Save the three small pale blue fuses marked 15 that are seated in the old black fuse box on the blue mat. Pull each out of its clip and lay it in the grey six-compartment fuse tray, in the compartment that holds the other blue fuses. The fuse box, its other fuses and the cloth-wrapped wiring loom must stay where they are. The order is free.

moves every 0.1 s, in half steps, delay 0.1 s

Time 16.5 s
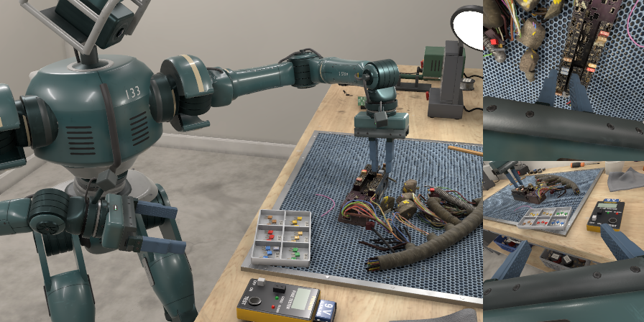C525 R468629469593532520521500402110e342619461 L573642549505599490410509543021e536602621

L501502497500500500494
hold
hold
hold
L500502500500500500485
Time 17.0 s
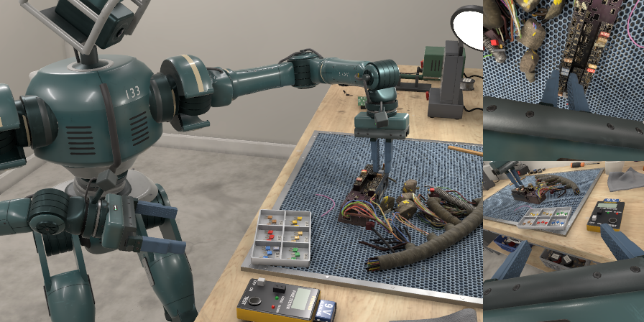C525 R468629469593532520521500402110e342619461 L573642549505599490410509543015e537602620

hold
hold
hold
L500502500494500502500
L499502498485502507500
L499502498478502511500
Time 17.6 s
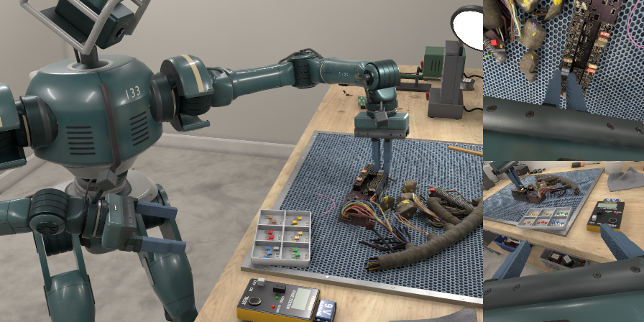C525 R468629469593532520521500402110e342619461 L574642549504599488410509543010e536601621

L499504498474502511500
L499506498472502511500
L499506496474504511500
L499508496475504513500
L499510496475504513500
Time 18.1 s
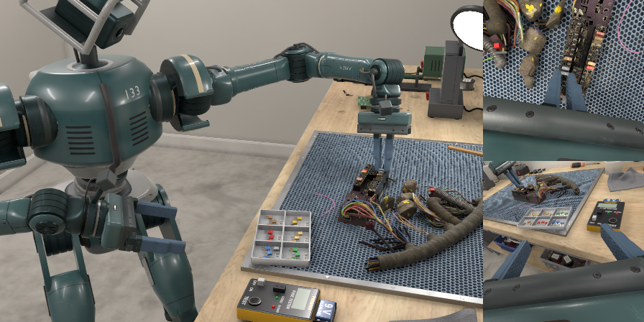C525 R468629470593531520521500402110e342619461 L574642549494595468410509543010e533599627

L499510496480502509500
L499508496
L498506494500502500500
L498500494508500497500
L499496496513500496500
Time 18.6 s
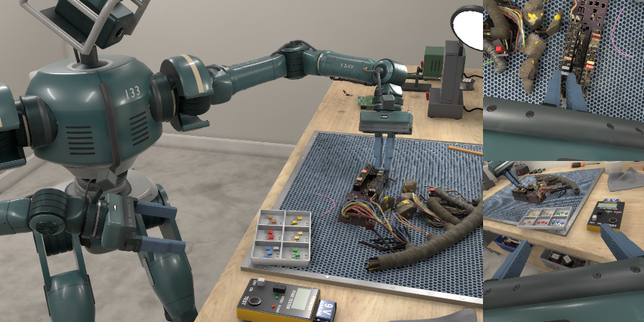C525 R468629470593532520521500402110e342619461 L574641549488589456410509543010e531598630

L499490496515498493500
L499482498516498492500
L500478500518498492500
L501484502516498492500
L500492500509498495500
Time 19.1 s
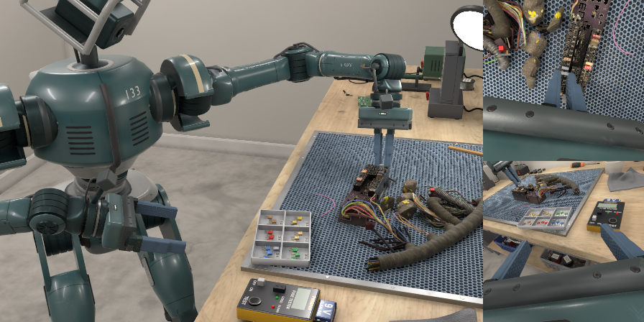C525 R468629469593532520521500402110e342619461 L573638549494595469410508543010e533599626

hold
hold
hold
hold
L488486489
L475472475502500499500
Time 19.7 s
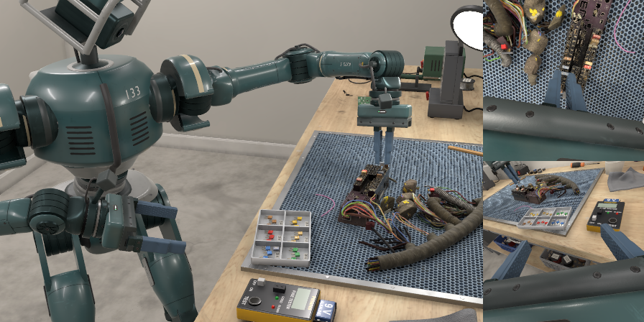C525 R468629469593532520521500402110e342619461 L573637549496596473410509542010e534600625

L454476456508494497500
L439492442511488496500
L429502433513484494500
L426504430513484494500
L425504428513484496500
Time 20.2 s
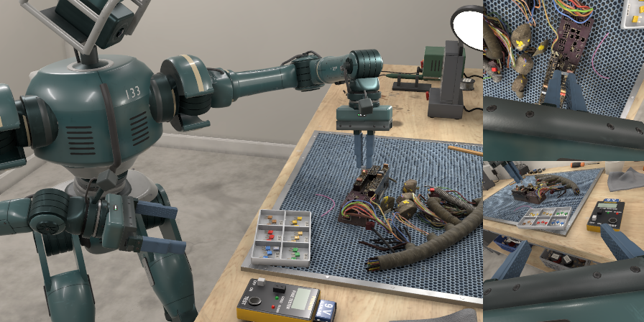C525 R468629470593532520521500402110e342619461 L559634535502598481407509535010e538603616

L426506430513484496500e525516410
L426506430513484494500e519508403
L426502430513484494500
L424504430515484495500e507496392
Re500500500 L424504430515484495500e498476393
